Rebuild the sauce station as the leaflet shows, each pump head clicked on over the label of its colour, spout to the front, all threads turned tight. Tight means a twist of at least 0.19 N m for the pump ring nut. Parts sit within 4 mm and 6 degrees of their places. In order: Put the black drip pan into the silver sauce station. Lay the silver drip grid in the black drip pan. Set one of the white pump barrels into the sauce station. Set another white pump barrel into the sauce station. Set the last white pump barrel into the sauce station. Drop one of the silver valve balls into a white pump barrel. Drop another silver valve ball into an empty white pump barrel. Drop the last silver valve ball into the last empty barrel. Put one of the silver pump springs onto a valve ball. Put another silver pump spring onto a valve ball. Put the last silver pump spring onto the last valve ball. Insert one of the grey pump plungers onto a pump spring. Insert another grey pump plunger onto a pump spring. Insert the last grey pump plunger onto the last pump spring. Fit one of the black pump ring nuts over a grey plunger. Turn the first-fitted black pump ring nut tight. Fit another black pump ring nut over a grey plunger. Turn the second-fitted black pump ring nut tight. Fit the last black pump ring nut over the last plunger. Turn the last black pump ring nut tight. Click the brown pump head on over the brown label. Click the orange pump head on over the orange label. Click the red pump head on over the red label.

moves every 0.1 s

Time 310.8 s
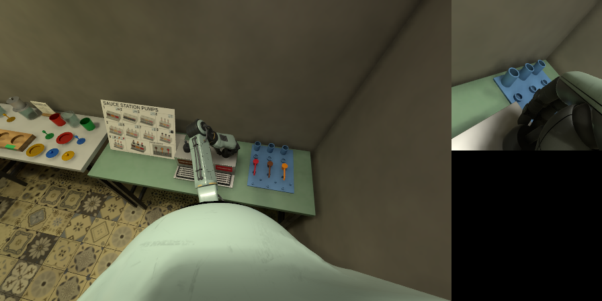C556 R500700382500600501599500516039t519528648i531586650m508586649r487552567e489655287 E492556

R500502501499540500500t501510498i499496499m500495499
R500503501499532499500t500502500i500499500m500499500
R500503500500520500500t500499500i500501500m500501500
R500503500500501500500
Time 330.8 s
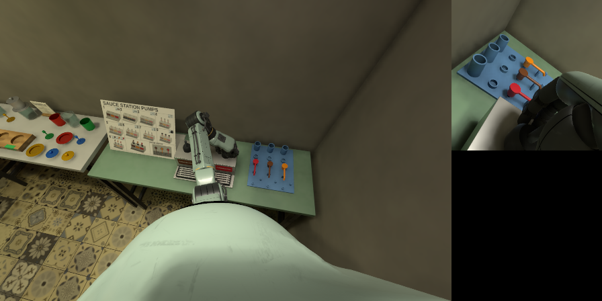C556 R500702382500600501598500479043t518525648i531587650m507587650r487551568e487647300 E492556

R499500500499477500500t501499500i500501500m500501499
R500500499500465500500t501498500i500501500m500501500
R500500499500460500500t500496500i500504500m500504500
R500500499500460500500t500496500m500504500
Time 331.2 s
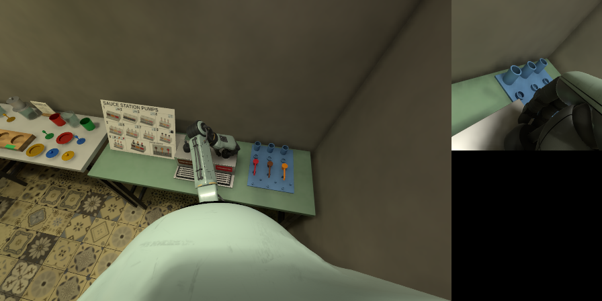C556 R500702382500600499597500524046t519524648i531589650m507589649r487551568e489655287 E492556

R500500500501460500500m500502500r500499502
R500501500501461500500r500498506
R501501499501464500500r500499506
R501500499501466500500m501500500r500499507
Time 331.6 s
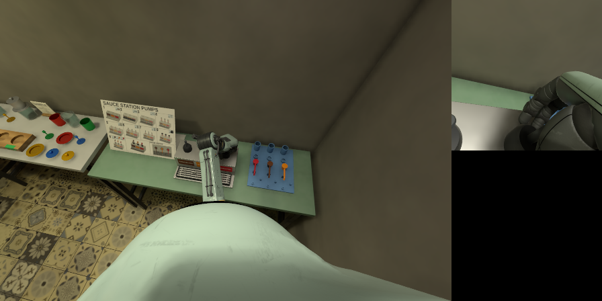C556 R500702382501600500562500578051t519521648i531591650m507591649r487550573e494661273 E492556

R501500499501467501500r500499506
R500501499500469501500r500499505
R500501500500470500500
R501501500500471500500
